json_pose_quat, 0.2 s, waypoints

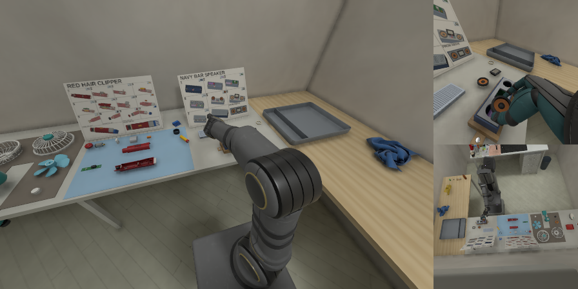R 507 -71 88, 50 0 -87, 1 -100 0, 23, tips 13 14 104, 12 62 105, 5 38 53. Base. Head -16 44. Camera 19 136 549, 69 -20 -70, -27 -96 0
{"arm": {"position": [0.507, -0.071, 0.088], "rotation": [0.001, -0.966, -0.006, -0.257], "gripper": 0.023, "thumb": [0.013, 0.014, 0.104], "index": [0.012, 0.062, 0.105], "middle": [0.005, 0.038, 0.053]}, "base": [0.000, 0.000, 0.000], "head": [-0.278, 0.769]}

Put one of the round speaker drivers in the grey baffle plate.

{"arm": {"position": [0.508, -0.074, 0.087], "rotation": [0.000, -0.966, -0.007, -0.258], "gripper": 0.009, "thumb": [0.013, 0.031, 0.101], "index": [0.015, 0.046, 0.102]}, "head": [-0.270, 0.768]}
